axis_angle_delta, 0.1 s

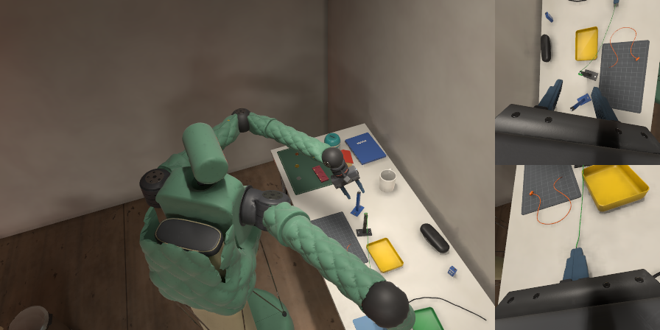R 71 -667 24, 63 37 -68, 50 -87 0, 0. L 392 -514 282, -11 -50 -86, -36 82 -44, 55. Camera -723 -627 1695, 60 33 -73, 33 -93 -15

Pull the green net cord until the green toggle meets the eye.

right position: -0.1 0.1 0.0; gripper: 1.6
left position: 0.0 0.0 0.0; rotation: 0.06 0.32 -0.95 0.1
